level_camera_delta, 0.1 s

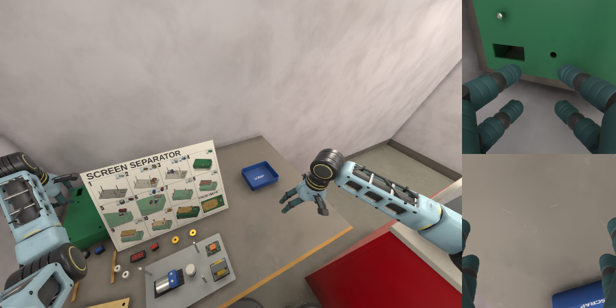R 258 524 282, 0 100 0, -100 0 0, 112, tips 19 -66 131, 19 66 131, -19 66 131, -19 -66 131. L -628 514 313, -23 95 19, 43 28 -86, 30, tips 19 23 131, 19 -23 131, -19 -22 131, -19 23 131. Base. Head 0 43. Camera 626, 0 68 73, 100 0 0

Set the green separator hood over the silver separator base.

R500500500t500500500i500500500m500500500r500500500 L493504510501500499496t500497500i500502500m500503500r500497500
